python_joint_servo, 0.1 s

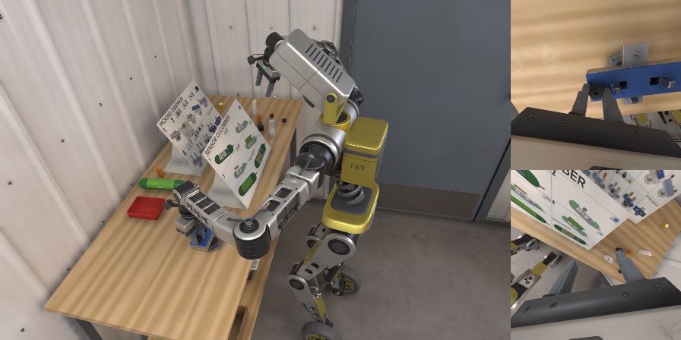R joints 115 55 -78 114 -79 104 4, 405 -220 1183, 31 1 -95, 80 -54 26, 70. L joints 95 85 -100 109 -91 85 -166, 367 419 949, 0 0 -100, -17 -98 0, 24. Torso joints 429. Base. Camera -213 1019 1883, 38 -67 -63, -90 -43 -7
right.servo_j([2.000, 0.958, -1.362, 1.990, -1.382, 1.813, 0.065])
right.gripper.move(0.070)
left.servo_j([1.654, 1.481, -1.741, 1.895, -1.590, 1.486, -2.901])
left.gripper.move(0.024)
torso.move(0.429)
base.move(0.000, 0.000, 0.000)

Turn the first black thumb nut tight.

left.servo_j([1.654, 1.481, -1.741, 1.896, -1.590, 1.487, -2.900])
left.gripper.move(0.039)
